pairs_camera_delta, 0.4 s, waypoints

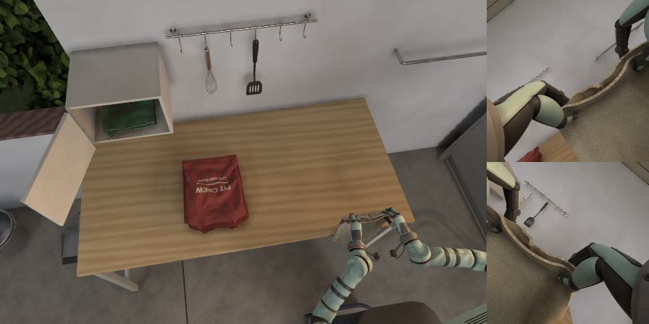R 590 218 1403, -32 -27 91, -11 -94 -32, 1, tips 14 33 104, 18 46 105, 5 46 104. L 453 237 1393, 10 -33 94, 10 94 32, 0, tips 14 -35 103, 18 -47 105, 4 -47 104. Base. Camera 2335, 0 -46 -89

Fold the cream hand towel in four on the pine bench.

R: position x=-4 y=-27 z=-1 grip=-1 thumb thumb_x=+4 thumb_y=+33 thumb_z=-20 index index_x=-2 index_y=-22 index_z=-12 middle middle_x=-1 middle_y=-10 middle_z=-5 | L: position x=-4 y=-27 z=-1 thumb thumb_x=+4 thumb_y=-30 thumb_z=-18 index index_x=-2 index_y=+21 index_z=-12 middle middle_x=+0 middle_y=+10 middle_z=-5 | base forward=+0 left=+0 turn_left=+0.0
